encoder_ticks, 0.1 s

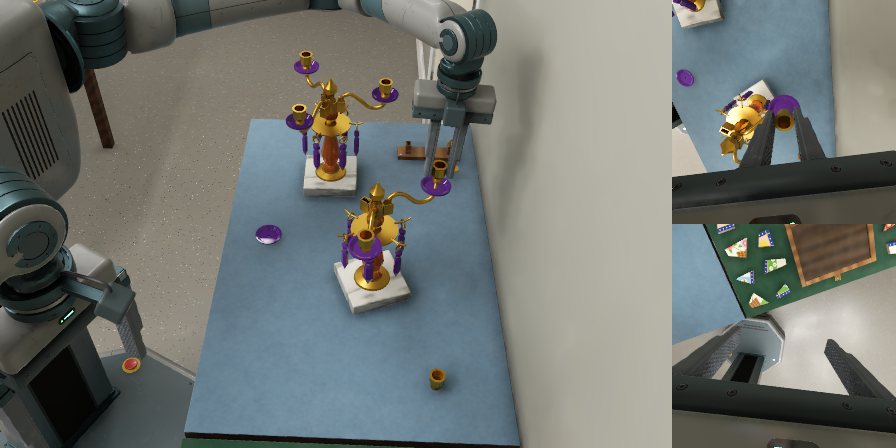R joints 110 47 -87 122 -69 97 -103, 478 -211 1180, 0 0 -100, 0 -100 0, 128. L joints 80 65 -75 92 89 -97 142, 588 485 1025, -4 -4 -100, 90 43 -5, 27. Torso joints 764. Base. Camera 893 -414 1821, -35 61 -71, 87 50 0
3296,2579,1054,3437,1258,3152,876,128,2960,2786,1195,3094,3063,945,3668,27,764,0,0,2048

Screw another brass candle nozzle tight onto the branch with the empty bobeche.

3296,2579,1054,3437,1258,3152,877,128,2948,2788,1193,3096,3058,959,3668,20,764,0,0,2048
